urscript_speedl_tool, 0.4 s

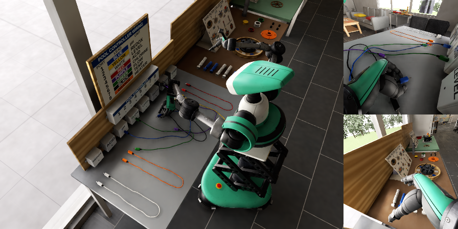R 288 1090 1437, -60 71 36, 52 0 85, 96, tips 15 -12 123, 21 106 124, 4 106 125, -13 107 122, -28 104 102. L -75 1337 1032, -59 77 -23, -37 0 93, 14, tips 15 -26 124, 15 -67 126, 7 -44 74, -9 -40 66, -21 -39 60. Base. Camera 1353, 0 79 61, 100 0 0

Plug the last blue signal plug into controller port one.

speedl(in_tool([0.000, 0.000, 0.000, 0.00, 0.00, 0.00]), a=5) # right
rq_move(0) # right
set_thumb([0.000, 0.000, 0.000]) # right
set_index([0.000, 0.000, 0.000]) # right
set_middle([0.000, 0.000, 0.000]) # right
set_ring([0.000, 0.000, 0.000]) # right
set_little([0.000, 0.000, 0.000]) # right
speedl(in_tool([0.000, -0.005, 0.001, 0.00, 0.00, 0.00]), a=5) # left
rq_move(237) # left
set_thumb([0.000, -0.007, 0.000]) # left
set_index([0.001, 0.011, 0.000]) # left
set_middle([0.000, 0.000, 0.000]) # left
set_ring([0.000, 0.000, 0.000]) # left
set_little([0.000, 0.000, 0.000]) # left
set_base([0.000, 0.000, 0.000])
